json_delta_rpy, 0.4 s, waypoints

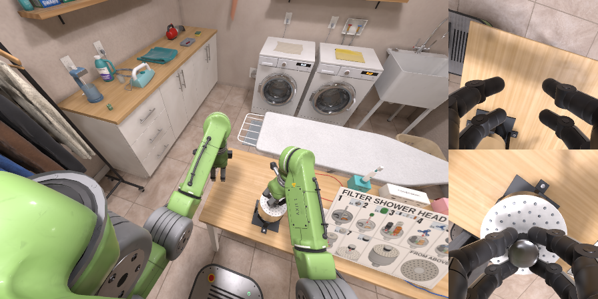R 427 -76 1039, 0 0 -100, 59 -81 0, 9, tips 18 -12 147, 18 13 147, -18 13 147, -18 -13 146. L 458 164 1073, 0 0 -100, 97 26 0, 37, tips 18 26 146, 18 -27 146, -18 -25 146, -18 25 146. Base. Camera 105 24 1679, 60 20 -77, 32 -95 0

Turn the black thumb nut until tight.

{"right": {"position": {"x": 0.2, "y": 0.3, "z": -0.7}, "rotation": {"roll": 0.0, "pitch": 0.1, "yaw": -39.9}, "grip": 0.00, "thumb": {"thumb_x": 0.1, "thumb_y": 9.1, "thumb_z": -4.2}, "index": {"index_x": 0.0, "index_y": -14.0, "index_z": -6.0}, "middle": {"middle_x": 0.0, "middle_y": -15.2, "middle_z": -6.1}, "ring": {"ring_x": 0.0, "ring_y": 13.7, "ring_z": -6.2}}, "left": {"position": {"x": 0.2, "y": 0.1, "z": -0.1}, "thumb": {"thumb_x": 0.0, "thumb_y": 0.1, "thumb_z": 0.0}, "index": {"index_x": 0.0, "index_y": -0.5, "index_z": -0.1}, "middle": {"middle_x": 0.0, "middle_y": -0.2, "middle_z": -0.3}, "ring": {"ring_x": 0.0, "ring_y": 0.2, "ring_z": -0.3}}, "base": {"forward": 0.0, "left": 0.2, "turn_left": 0.0}}
